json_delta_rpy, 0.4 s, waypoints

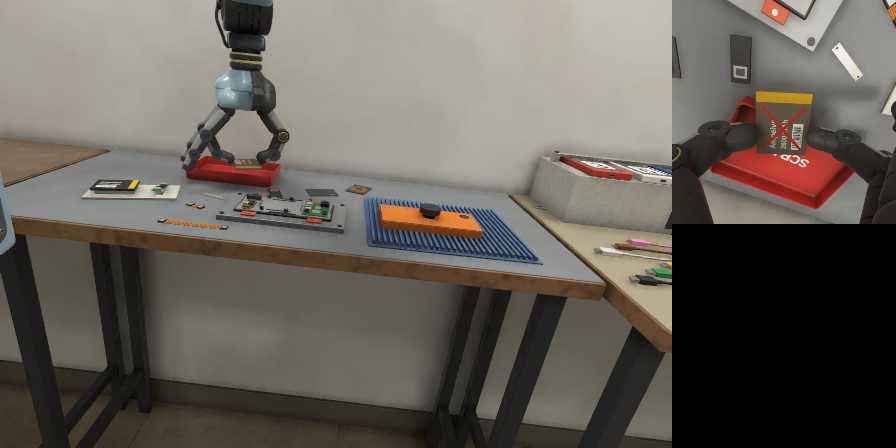R 688 -272 52, 0 0 -100, -19 98 0, 43, tips 0 -36 158, 30 109 168, 0 30 160, -30 110 168. Camera -128 -285 254, 90 -21 -37, -19 -98 10

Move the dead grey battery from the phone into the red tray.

{"arm": {"position": {"x": 53.5, "y": 20.1, "z": -3.1}, "rotation": {"roll": -0.3, "pitch": -0.2, "yaw": -22.0}, "grip": 0.26, "thumb": {"thumb_x": 0.0, "thumb_y": 0.9, "thumb_z": -0.9}, "index": {"index_x": 0.0, "index_y": 1.2, "index_z": -0.4}, "middle": {"middle_x": 0.0, "middle_y": -2.8, "middle_z": -1.0}, "ring": {"ring_x": 0.0, "ring_y": 0.9, "ring_z": -0.8}}}
